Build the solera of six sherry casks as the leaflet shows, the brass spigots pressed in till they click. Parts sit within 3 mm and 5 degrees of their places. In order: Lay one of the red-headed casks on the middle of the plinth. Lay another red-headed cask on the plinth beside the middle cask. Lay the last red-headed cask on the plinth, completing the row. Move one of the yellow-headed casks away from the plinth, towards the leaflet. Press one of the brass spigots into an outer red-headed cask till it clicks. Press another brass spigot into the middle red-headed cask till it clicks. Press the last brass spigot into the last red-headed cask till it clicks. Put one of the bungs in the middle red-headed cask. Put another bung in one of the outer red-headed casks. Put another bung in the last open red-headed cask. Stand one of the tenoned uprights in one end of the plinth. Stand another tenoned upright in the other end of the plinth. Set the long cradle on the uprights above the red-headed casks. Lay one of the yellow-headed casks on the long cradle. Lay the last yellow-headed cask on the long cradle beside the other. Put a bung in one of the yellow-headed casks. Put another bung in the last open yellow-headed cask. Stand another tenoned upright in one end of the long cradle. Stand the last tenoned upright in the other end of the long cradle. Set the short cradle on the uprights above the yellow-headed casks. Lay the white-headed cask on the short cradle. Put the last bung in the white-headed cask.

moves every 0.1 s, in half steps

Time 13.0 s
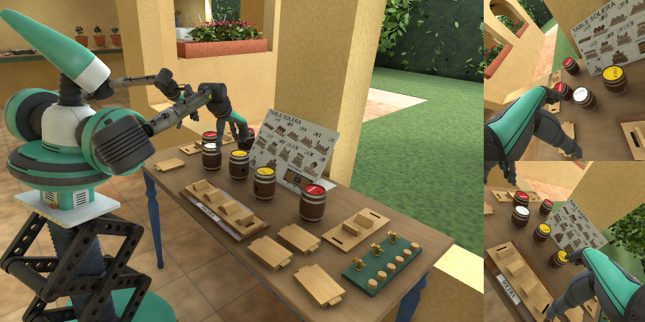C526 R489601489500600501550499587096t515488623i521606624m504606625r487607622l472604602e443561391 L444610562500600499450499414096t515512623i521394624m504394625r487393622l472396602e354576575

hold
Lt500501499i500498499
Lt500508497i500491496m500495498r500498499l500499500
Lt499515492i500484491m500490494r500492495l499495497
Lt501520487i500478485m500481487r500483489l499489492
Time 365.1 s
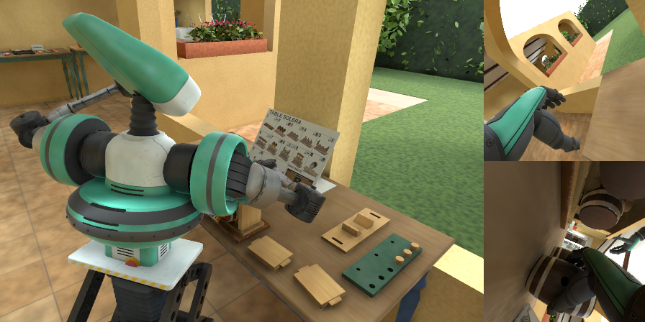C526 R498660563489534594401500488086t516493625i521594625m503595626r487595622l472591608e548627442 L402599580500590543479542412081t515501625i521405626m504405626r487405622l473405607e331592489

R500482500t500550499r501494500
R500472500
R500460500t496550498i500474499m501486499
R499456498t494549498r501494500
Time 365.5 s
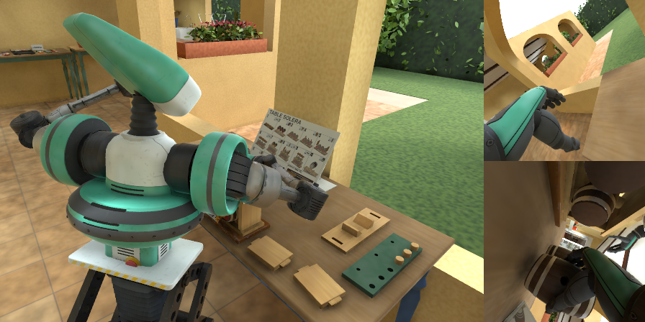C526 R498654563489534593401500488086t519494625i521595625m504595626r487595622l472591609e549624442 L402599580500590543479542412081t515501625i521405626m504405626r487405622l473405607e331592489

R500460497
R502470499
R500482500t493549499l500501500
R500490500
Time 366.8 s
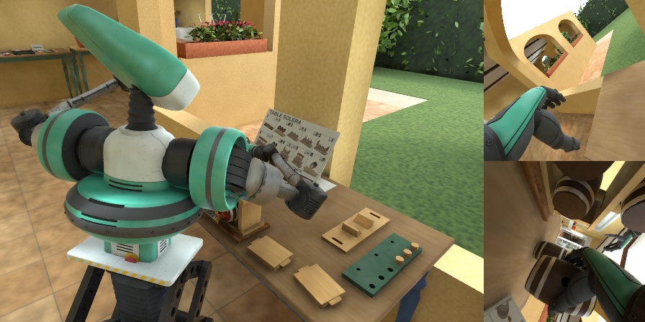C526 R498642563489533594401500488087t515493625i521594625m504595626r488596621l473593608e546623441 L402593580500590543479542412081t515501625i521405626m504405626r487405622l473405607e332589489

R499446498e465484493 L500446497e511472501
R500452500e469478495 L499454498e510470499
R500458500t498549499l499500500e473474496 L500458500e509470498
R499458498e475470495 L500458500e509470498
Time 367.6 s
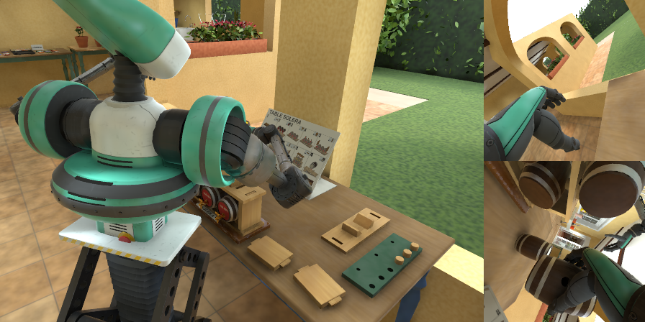C526 R498623563489533594401500488087t515493625i521594625m504595626r488596621l472593608e535611440 L402573580500590544479543412081t515501625i521405626m504405626r487405622l473405607e336576488

R499458498t499550499l499501500e477466498 L500460500e510470499
R499458498e476466499 L500462500e512472498
R499462498e474466501 L500462500e513474500
R500468500l501498501e472468501 L500468500498500501500e512476498
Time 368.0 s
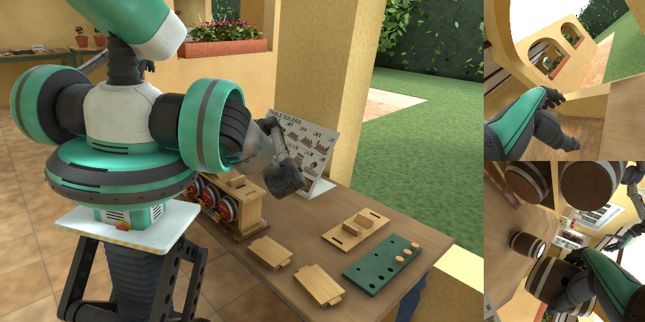C526 R498615563489533594401500488087t515493625i521594625m504595626r488596621l471594608e530604439 L402565580500590544479543412081t515501625i521405626m504405626r487405622l473405607e338571488

R500478500e473476502 L502480499e512486498
R499494498e480492501 L500494500e509500498
Rt499549499l500497501e492504499 Le506508500
hold
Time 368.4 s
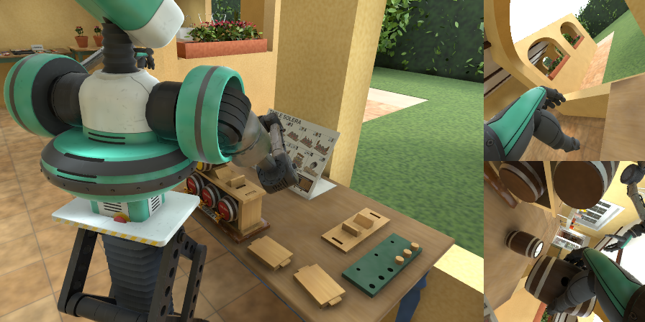C526 R498613563489534594401500488087t515493625i521594625m504595626r488596621l472592608e526602439 L402563580500590543479542412081t515501625i521405626m504405626r487405622l473405607e340569487

hold
hold
R494480492499498498500
R484462485499494496500
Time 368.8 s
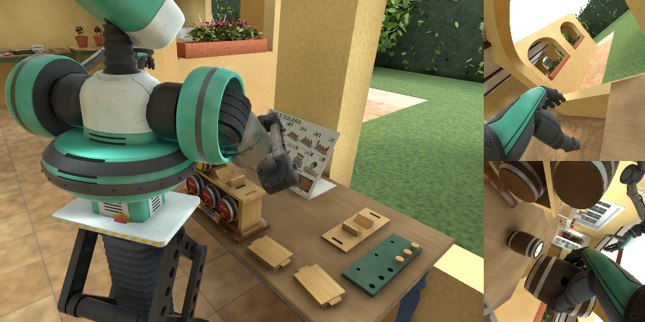C526 R498612563489534593401500488087t517493625i521594625m504595626r488595622l472591608e526602439 L402563580500590543479542412081t515501625i521405626m504405626r487405622l473405607e340570487

R474434472499490490500
R468414462497486484500
R464402452496480477500
R463406445494476471500
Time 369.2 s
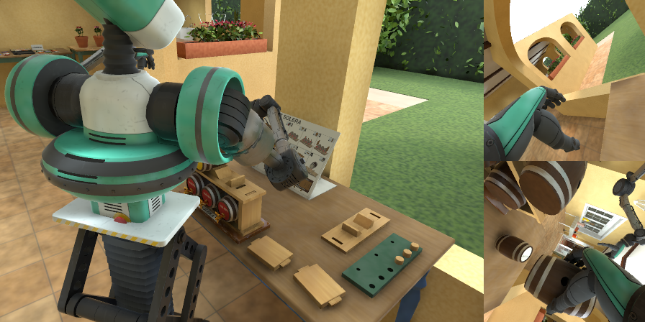C526 R491597555484537591403511478087t517493625i521594625m504595626r488595622l472591608e532597439 L402563580500590543479542412081t515501625i521405626m504405626r487405622l473405607e340570487

R466412445493474470500
R472422448491472468500t496550499m501487499l501498501
R476432450493472467500
R477438451493472467500
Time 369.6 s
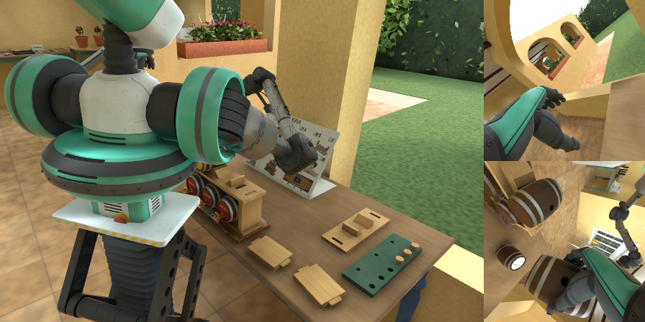C526 R485582544477547585414531460087t516493625i521594625m505595625r488595622l472592608e537587444 L402563580500590543479542412081t515501625i521405626m504405626r487405622l473405607e340570487

R480446454493472467500l501499500
R481450456493470467500l501497501
R485456458491470468500
R486460459490472467500
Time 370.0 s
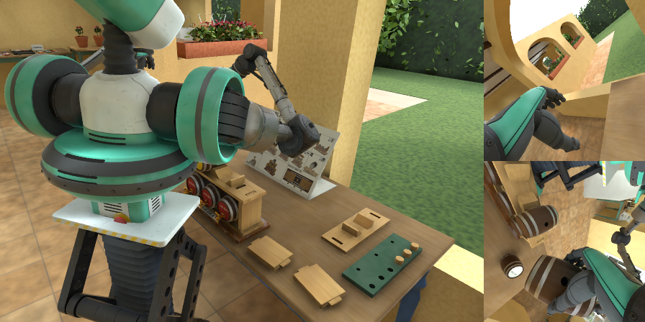C526 R481572534473557578433547442087t515493625i522594625m505595625r488596621l472592608e538577451 L402563580500590543479542412081t515501625i521405626m504405626r487405622l473405607e340570487

R486464462491472465500t497549499l500499500
R486466462493472467500
R486470462493472467500e498438523
R489472462493472467500l500498501e506424516
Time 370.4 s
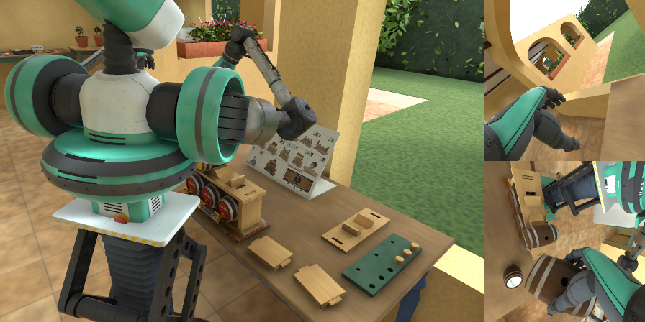C526 R478567526474568569459557429087t515493625i522594625m505595625r488595621l472592608e537566457 L402563580500590543479542412081t515501625i521405626m504405626r487405622l473405607e340570488

R493476464493472467500e505420512
R491478465491472468500e499424508
R491482465491472468500e497424505
R491484465493472467500e492428506
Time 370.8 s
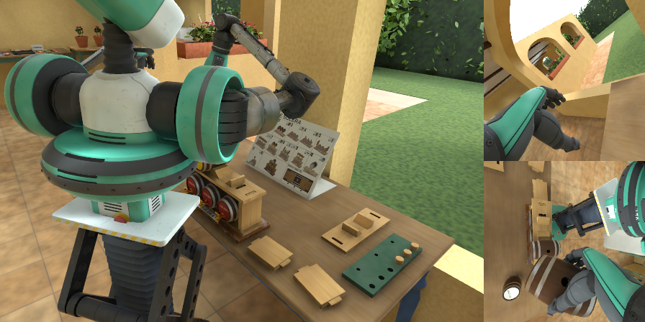C526 R476563518478577560488559420087t515493625i521594625m505595625r488596621l472592608e537550459 L402563580500590543479542412081t515501625i521405626m504405626r487405622l473405607e340569487

R493488467493472467500e488428505
R494492468491474468500t499549499l500499500e484432503 Le500504500
R494488471491474468500e482430500
R496496467493472467500e482436497
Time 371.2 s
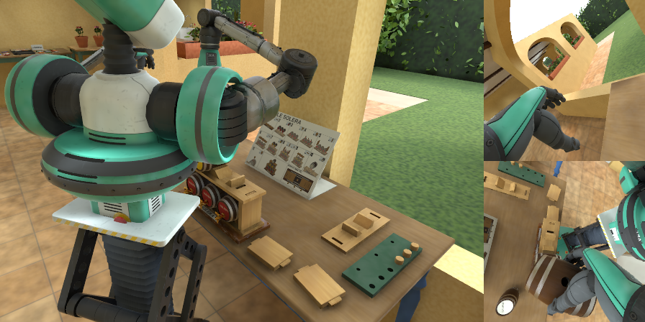C526 R475562512487585552518553417087t515493625i521594625m505595625r488595621l472592608e534535459 L402563580500590543479542412081t515501625i521405626m504405626r487405622l473405607e340570487

R494496468493472467500l500498501e476436497
R497500469493472467500e477434491
R498504470493474467500e474438491
R500510466493474470500e477444488
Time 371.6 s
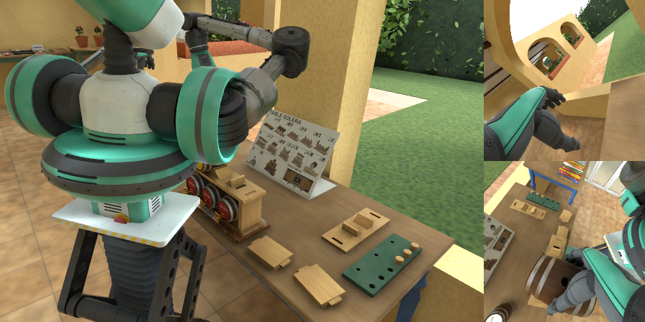C526 R475563505499589546546541422087t515493625i521594625m505595625r488595621l472592608e529522458 L402563580500590543479542412081t515501625i521405626m504405626r487405622l473405607e340570488

R508528457495480475500l499499500e489452481
R514548449496484483500e501458473
R526572447498492488500e512468471
R534592450498496494500e524496479
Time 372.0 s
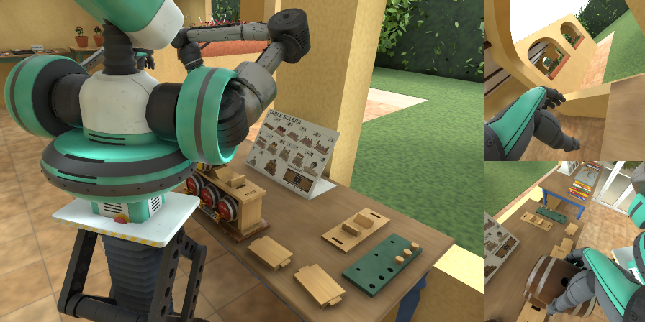C526 R478573495507590544561531427087t515493625i521594625m505595625r488595621l472592608e529514453 L402563580500590543479542412081t515501625i521405626m504405626r487405622l473405607e340570488

R540606466e533526493
R543614482e533542501
R543608498e526546506
R538602505 L500500500
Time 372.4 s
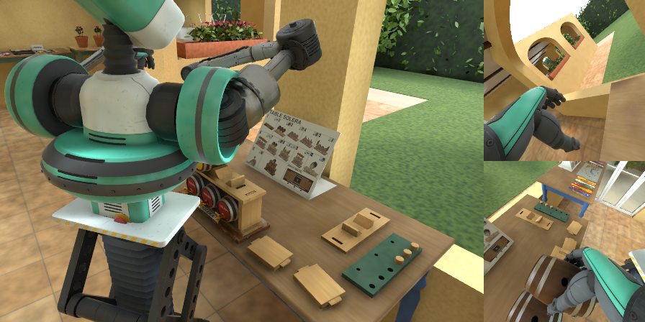C526 R487597491507590543561530427087t515493625i521594625m505595625r488595621l472592608e535521453 L402563580500590543479542412081t515501625i521405626m504405626r487405622l473405607e340570488

R525582505
R515562503
R507540502
R503524500
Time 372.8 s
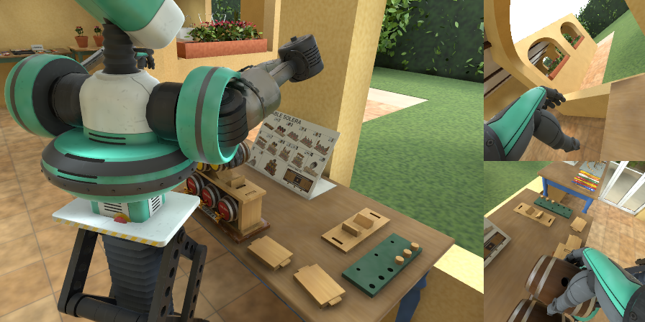C526 R491611492507590543561530427087t515493625i521594625m505595625r488595621l472592608e536528455 L402563580500590543479542412081t515501625i521405626m504405626r487405622l473405607e340570487

R500512500
hold
hold
R499498498
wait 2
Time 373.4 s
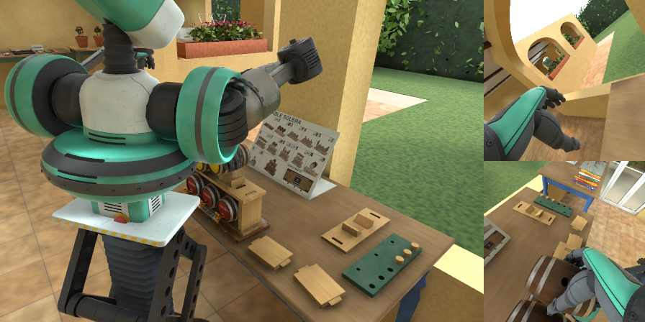C526 R490613492507590543561530427087t515493625i521594625m505595625r488595621l472592608e536529456 L402563580500590543479542412081t515501625i521405626m504405626r487405622l473405607e340570487

hold
R500500500t500548499i499474499m500486499
R502504499
R502512499500498500500
R502516499
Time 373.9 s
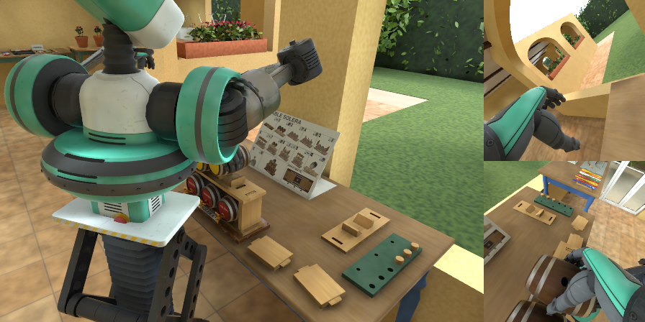C526 R491615493506590543562530428086t516493625i521594625m504595625r488595622l472592608e536530456 L402563580500590543479542412081t515501625i521405626m504405626r487405622l473405607e340570487

R502518499500498500500
R502518499
R502518499
R500516497
